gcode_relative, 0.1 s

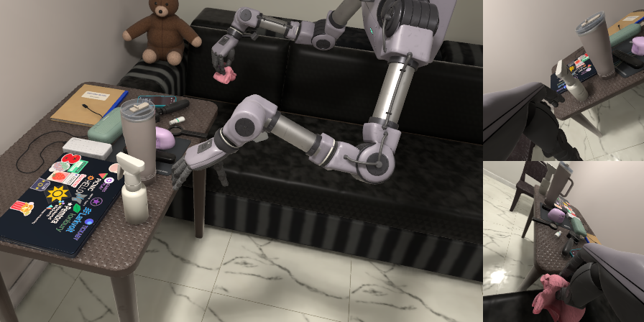R 518 -380 824, 0 0 -100, 72 70 0, 5, tips 12 33 125, 21 52 126, 5 54 127, -11 50 123, -28 48 109. L 513 424 921, 0 0 -100, -100 0 0, 96, tips 15 12 123, 26 -105 124, 5 -106 125, -16 -106 122, -40 -102 103. Base. Camera 409 1306 1665, 1 -79 -61, -100 -5 6

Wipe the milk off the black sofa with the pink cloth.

T1 G91 G1 X-12.2 Y-19.7 Z-7.7 A0.1 B0.0 C-2.9 S0.0
